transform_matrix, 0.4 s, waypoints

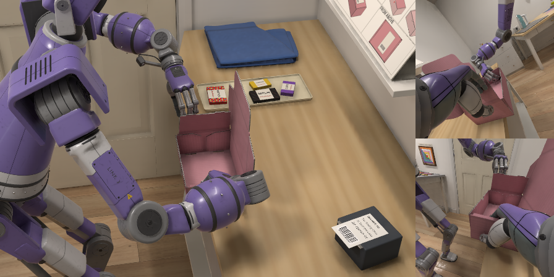R 378 -112 776, -47 15 -87, 5 99 14, 3, tips 16 43 122, 19 61 125, 5 61 124, -12 60 122. L 367 146 876, 10 -38 -92, -18 90 -39, 41, tips 15 -19 124, 21 -76 126, 4 -74 125, -13 -75 122. Base. Camera 143 -1427 2023, 15 78 -61, 98 -18 0
right matrix: -0.879 0.046 -0.474 0.378 -0.026 0.989 0.146 -0.112 0.475 0.140 -0.868 0.776; gripper: 0.003; thumb: 0.016 0.043 0.122; index: 0.019 0.061 0.125; middle: 0.005 0.061 0.124; ring: -0.012 0.060 0.122
left matrix: -0.979 -0.180 0.097 0.367 -0.204 0.901 -0.383 0.146 -0.019 -0.394 -0.919 0.876; gripper: 0.041; thumb: 0.015 -0.019 0.124; index: 0.021 -0.076 0.126; middle: 0.004 -0.074 0.125; ring: -0.013 -0.075 0.122
base: 0.000 0.000 0.000

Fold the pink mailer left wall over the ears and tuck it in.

right matrix: -0.824 0.063 -0.563 0.373 -0.010 0.992 0.124 -0.114 0.566 0.108 -0.817 0.760; gripper: 0.000; thumb: 0.021 0.073 0.105; index: 0.020 0.041 0.116; middle: 0.005 0.051 0.120; ring: -0.012 0.055 0.120
left matrix: -0.999 -0.036 0.009 0.375 -0.037 0.955 -0.295 0.124 0.002 -0.295 -0.956 0.877; gripper: 0.038; thumb: 0.015 -0.020 0.124; index: 0.021 -0.075 0.125; ring: -0.012 -0.076 0.121
base: 0.000 0.000 -0.001
